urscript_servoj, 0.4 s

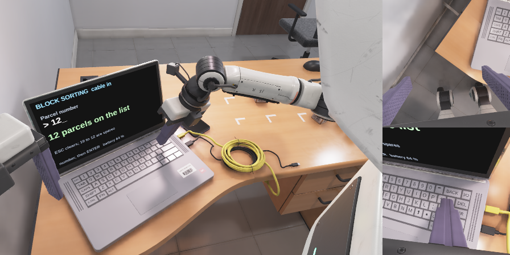R joints 35 61 -36 108 -118 77 -129, 510 -324 804, 37 13 -92, -26 -94 -24, 0. L joints 98 18 -86 80 -83 98 -118, 504 67 957, 0 0 -100, 0 -100 0, 128. Torso joints 302. Camera 220 117 1360, 31 -66 -69, -86 -51 10
servoj([0.6053, 1.0578, -0.6324, 1.8831, -2.0578, 1.3370, -2.2457]) # right
rq_move(255) # right
servoj([1.7152, 0.3210, -1.4950, 1.3897, -1.4557, 1.7137, -2.0595]) # left
rq_move(0) # left
set_torso([0.302])

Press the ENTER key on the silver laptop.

servoj([0.5819, 1.0859, -0.6255, 1.8864, -2.0431, 1.3155, -2.2569]) # right
